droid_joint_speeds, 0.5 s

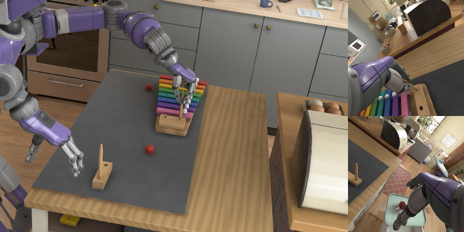R joints 20 70 47 120 78 -98 15, 388 -434 1097, 0 0 -100, 100 0 0, 96, tips 15 -12 123, 21 106 124, 4 106 125, -13 107 122. L joints 123 40 -93 94 61 -76 70, 623 165 1019, 0 -1 -100, -98 -21 0, 0, tips 16 -37 125, 24 -53 126, 6 -52 125, -10 -42 60. Torso joints 419. Base. Camera 723 -1346 1767, -7 88 -48, 98 14 12

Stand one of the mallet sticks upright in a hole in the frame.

[0.00, 0.00, 0.00, 0.00, 0.00, 0.00, 0.00, 0.00, 0.000, 0.000, 0.000, 0.000, 0.000, 0.000, 0.000, 0.000, 0.000, 0.000, 0.000, 0.000, 0.00, 0.00, 0.00, 0.00, 0.00, 0.00, 0.00, 0.83, -0.004, 0.026, 0.002, 0.005, -0.029, 0.003, -0.002, -0.027, 0.000, 0.000, 0.002, 0.012, 0.000, 0.000, 0.000, 0.000]
